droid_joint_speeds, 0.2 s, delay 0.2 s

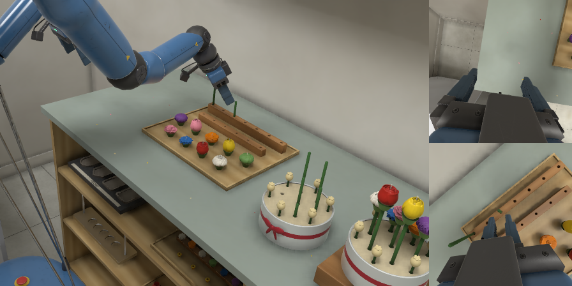R joints -15 33 62 -22 -74 48, 704 -125 105, 43 -25 -87, -50 -86 0, 22. L joints 4 -12 141 0 -105 -6, 399 238 194, 41 3 -91, -2 -100 -4, 94. Torso joints 705. Base. Camera -297 -1005 739, 63 58 -52, 71 -70 8

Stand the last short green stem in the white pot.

[0.05, 0.13, -0.31, -0.01, 0.19, 0.03, 0.77, 0.01, -0.01, 0.01, 0.01, 0.00, -0.01, 0.00, 0.000, 0.000, 0.000, 0.00]
